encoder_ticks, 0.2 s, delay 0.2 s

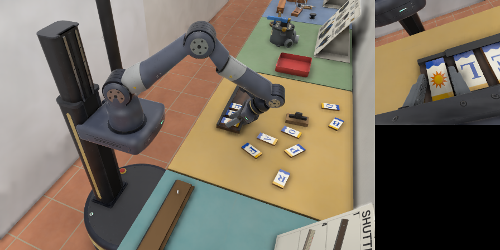R joints -15 61 61 11 99 15, 469 152 32, -66 3 -75, 4 100 0, 44. Torso joints 499. Base. Camera 635 -730 795, -28 69 -67, 93 37 -1
1882,2737,2738,2177,3174,2214,44,499,0,0,2048

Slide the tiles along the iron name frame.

1869,2741,2725,2186,3179,2226,44,499,0,0,2048
